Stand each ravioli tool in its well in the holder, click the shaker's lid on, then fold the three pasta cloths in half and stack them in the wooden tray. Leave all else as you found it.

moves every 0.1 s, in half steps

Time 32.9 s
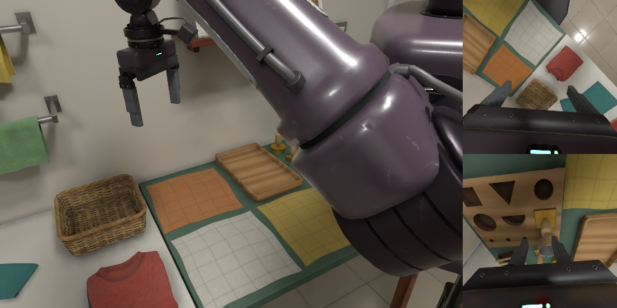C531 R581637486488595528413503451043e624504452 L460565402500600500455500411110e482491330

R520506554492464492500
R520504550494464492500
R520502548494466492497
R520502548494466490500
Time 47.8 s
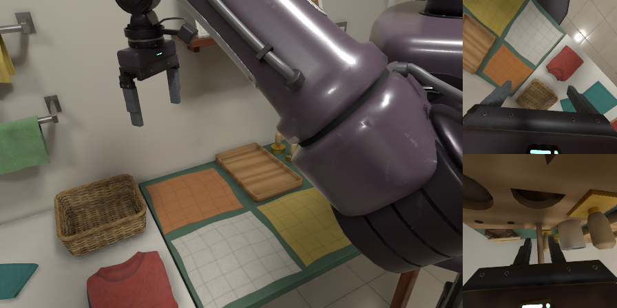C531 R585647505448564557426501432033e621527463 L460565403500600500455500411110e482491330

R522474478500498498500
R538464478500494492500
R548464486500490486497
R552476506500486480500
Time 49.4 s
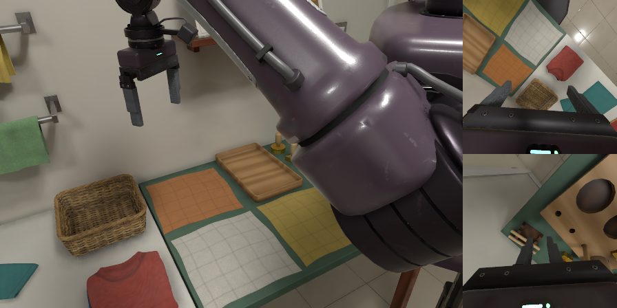C531 R604640528484592535484533407027e614511462 L460565403500600500455500411110e482491330

R494500538498480470496
R494500540500480470500
R494500540500480470500
R492504534500480470500
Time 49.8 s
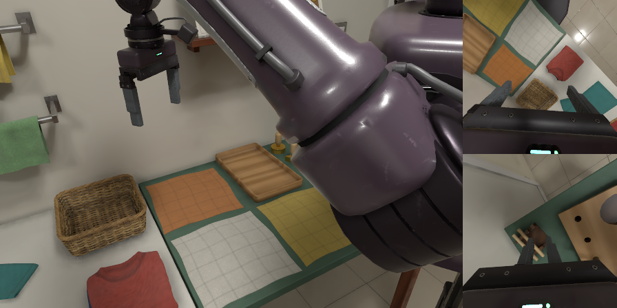C531 R602641536498594533503533406023e610516466 L460565403500600500455500411110e482491330

R490506528498480470500
R488508520498480470500
R484512514500480472500
R484514514500480472500
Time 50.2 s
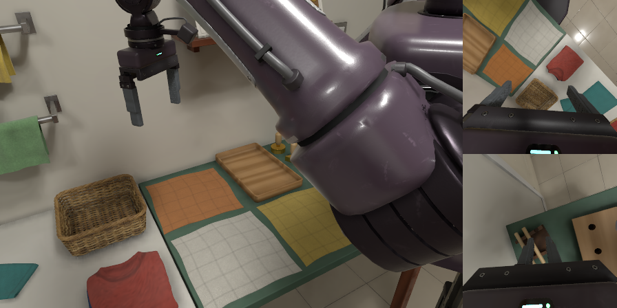C531 R599644543516593533528528408023e608525469 L460565403500600500455500411110e482491330

R486510516500480472500
R490508514502482472500
R494508510500482472500
R490510506496480470500
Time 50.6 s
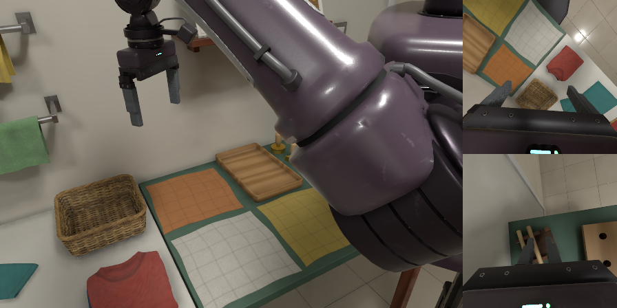C531 R597647547530588536546519413023e613550467 L460565403500600500455500411110e482490330

R478510510498478470497
R476510514500478470500
R478510516500478472497
R482508512500482476497
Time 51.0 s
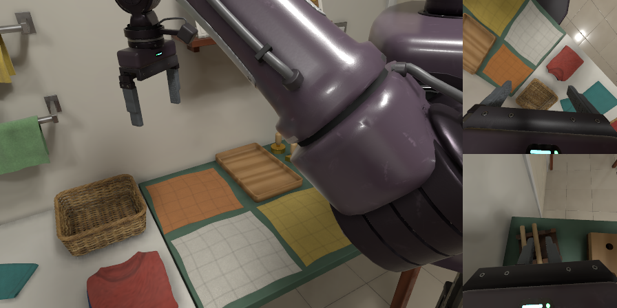C531 R592650550543581540563505422023e606563466 L460565403500600500455500411110e482491330

R490504508502488482497
R496500504502492490500
hold
hold
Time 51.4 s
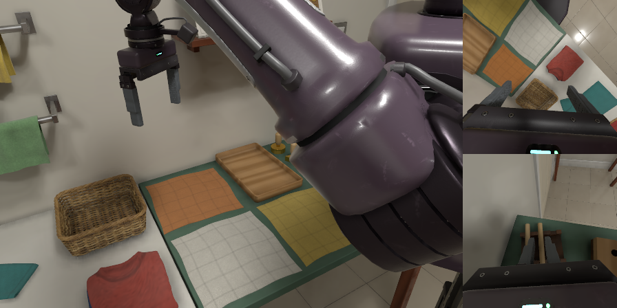C531 R590651552548576543568499427020e603566467 L460565403500600500455500411110e482490329

hold
hold
hold
R502496496
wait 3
R502500496
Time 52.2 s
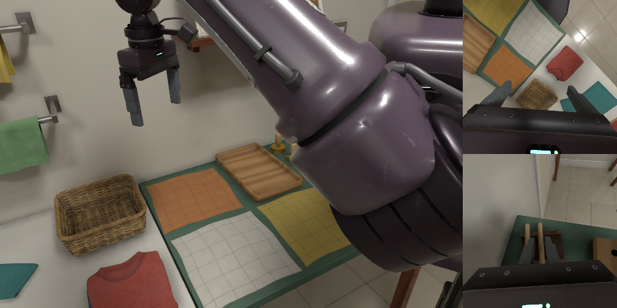C531 R590651552548576544568500426020e603566467 L460565403500600500455500411110e482490330

R504504496
R504508496500502502500
R504510494
R502508496
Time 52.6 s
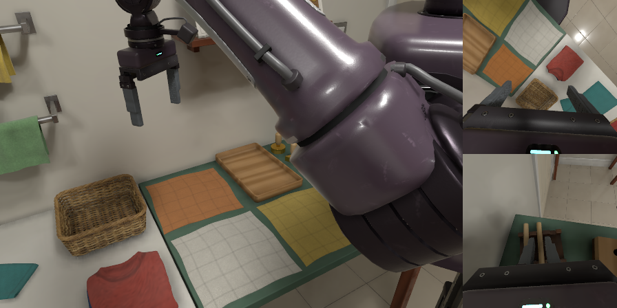C531 R591653552547577543567500426020e603567466 L460565403500600500455500411110e482490330

R504506496
R502506496
R502508496
R502508496
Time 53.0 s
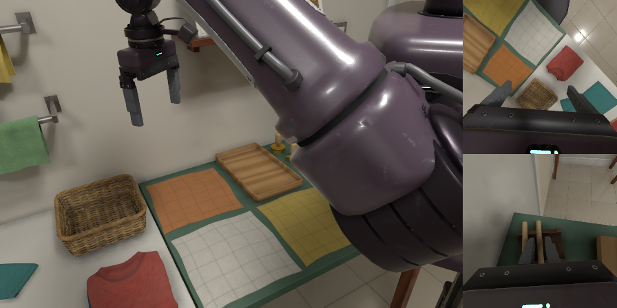C531 R591655552547577543567500426020e602568466 L460565403500600500455500411110e482490330

R500508496
R500508496
R502508496
R502508496
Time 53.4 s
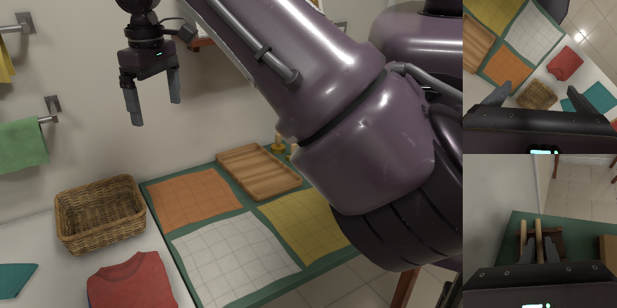C531 R591658552547577543567500426020e601569466 L460565403500600500455500411110e482490330

R500506496
R500500496
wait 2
R502496496500500500480
hold
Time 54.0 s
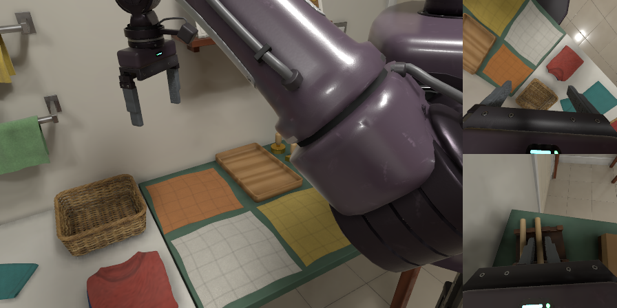C531 R591659552547577543567500426020e601570465 L460565403500600500455500411110e482490330

hold
hold
hold
hold
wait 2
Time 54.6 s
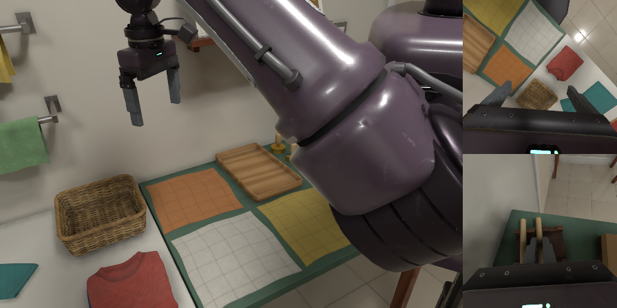C531 R591659552547577543567500426011e601570465 L460565403500600500455500411110e482490330

R502480496
R502460496
R502442492500504506500
R504438484500510514500
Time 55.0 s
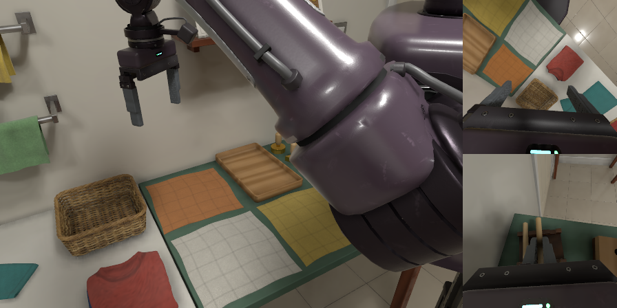C531 R591652551546578543566501425011e604566466 L460565403500600500455500411110e482490330

R506454478502516520500
R508474474502518526500
R508482472502520528500
R508482474500520528500
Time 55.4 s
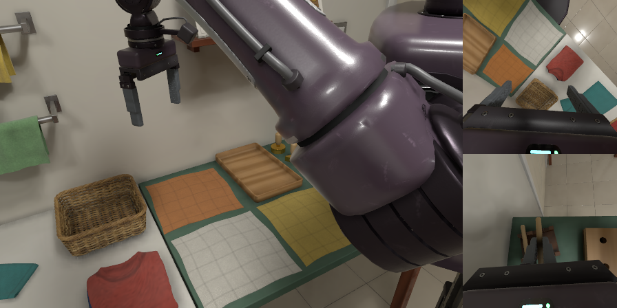C531 R592645547537585539555514417011e611555467 L460565403500600500455500411110e482490330

R506482476502520528500
R502482478502518526500e484382518
R498484470500516526500e458372518
R502480466500518528500
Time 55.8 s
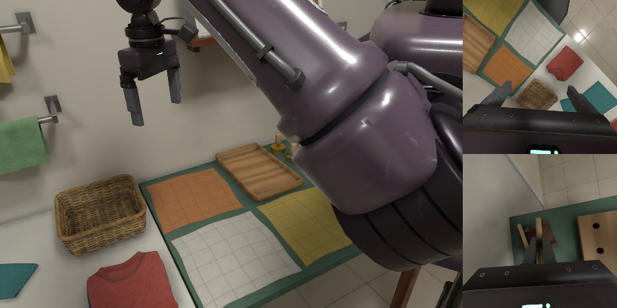C531 R592642542524590535539524411011e608531470 L460565403500600500455500411110e482490330

R508478468500520530500
R512482472500520530500
R510484472500520528500
R506482474502520528500
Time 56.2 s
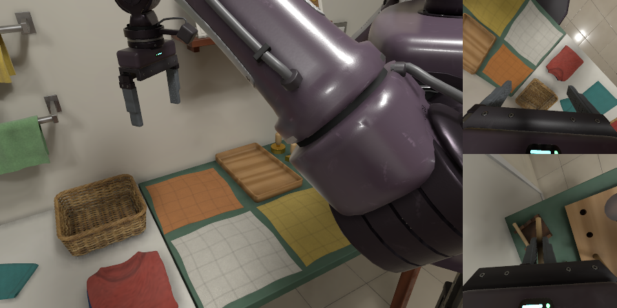C531 R593639536509594533519531407011e608517467 L460565403500600500455500411110e482490330

R504480474502520528500
R504482474500520528500
R504486474502520528500
R504492474502520528500
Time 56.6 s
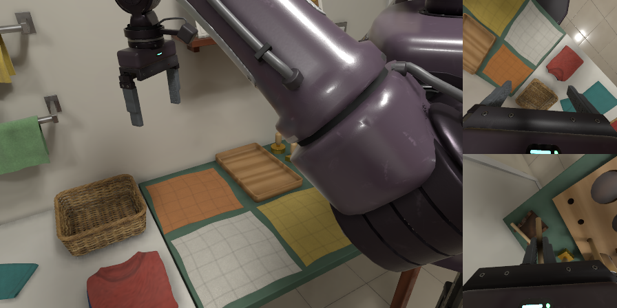C531 R594635531494594533497533406011e613509462 L460565403500600500455500411110e482490330

R504496474502520528500
R504500476502518528500
R504502476502518528500
R504502474502520528500
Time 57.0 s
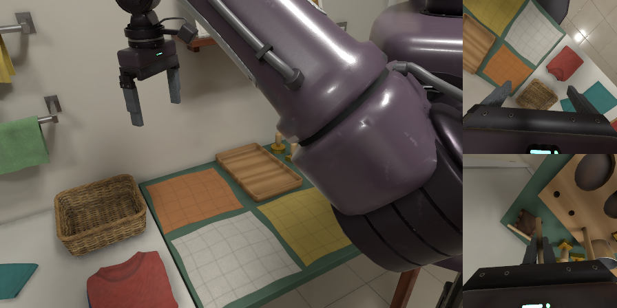C531 R595635527481591536479532408011e617508459 L460565403500600500455500411110e482490330

R504502474502520528500
R504500476502518530500
R504500476502520530500
R504502476502520528500
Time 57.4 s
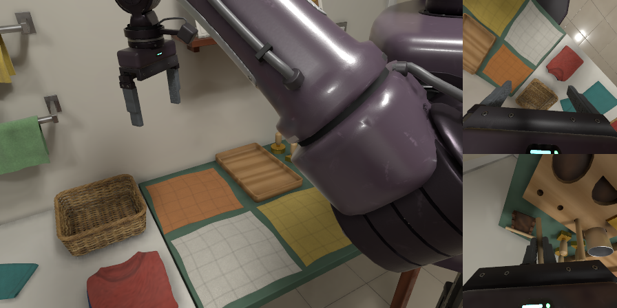C531 R596636521465584542456524414011e621510457 L460565403500600500455500411110e482491330

R504502476502520528500
R504500476502518528500
R506500476502518528500
R506500476502520528500
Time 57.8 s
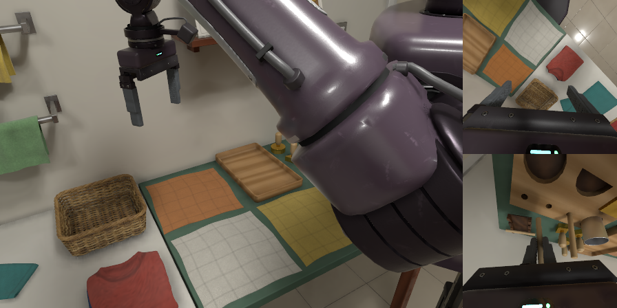C531 R597637517455575548439514422011e624513457 L460565403500600500455500411110e482491330

R506502476502520528500
R506504476502520528500
R504514482502514522500
R502526490502508512500
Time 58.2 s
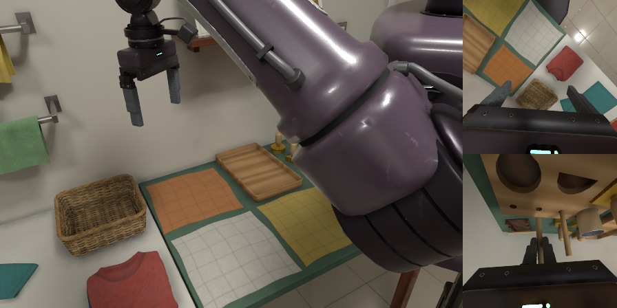C531 R598638512448565556427501431011e625520459 L460565403500600500455500411110e482491330

R502522496
R500508498
hold
hold
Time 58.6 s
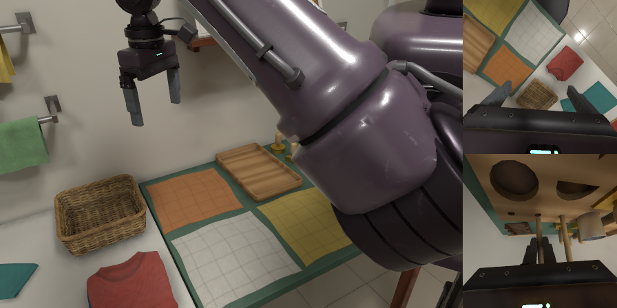C531 R598642512448564557426500432011e624524460 L460565403500600500455500411110e482491330

R502498496
hold
hold
hold
hold
